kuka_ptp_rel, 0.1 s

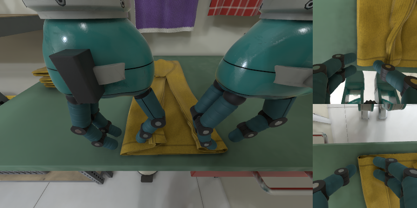R joints 87 53 -85 133 82 -78 8, 285 -107 895, -2 -1 -100, -2 100 -1, 26, tips 0 -22 145, 12 21 147, -12 21 147. L joints 95 42 -89 127 -95 74 14, 284 47 896, -3 0 -100, 0 -100 0, 26, tips 0 22 145, 12 -21 147, -12 -21 147. Torso joints 484. Base. Head 0 42. Camera 192 0 1047, 74 0 -67, 0 -100 0

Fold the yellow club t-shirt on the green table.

R: PTP_REL {A1 -0.62, A2 -0.35, A3 -0.48, A4 -0.34, A5 -0.96, A6 0.24, A7 0.01}
R: GRIP(26.6)
L: PTP_REL {A1 -0.48, A2 -0.34, A3 -0.44, A4 -0.28, A5 -0.91, A6 -0.17, A7 0.18}
L: GRIP(25.9)
